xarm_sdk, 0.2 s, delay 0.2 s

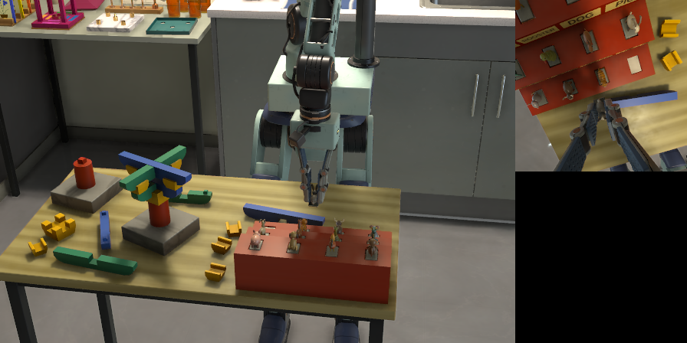R 495 68 110, 0 0 -100, -7 -100 0, 15. Base. Camera 1847 224 927, -85 -18 -49, -19 98 -3
arm.set_servo_cartesian([495.2, 67.8, 109.6, 180.0, -0.1, -4.2])
arm.set_gripper_position(94)
base.move(0.0, 0.0, 0.0)

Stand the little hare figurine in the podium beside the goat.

arm.set_servo_cartesian([534.9, -15.3, 89.9, 179.9, -0.3, -1.2])
arm.set_gripper_position(1)
base.move(-0.1, 0.1, 0.0)
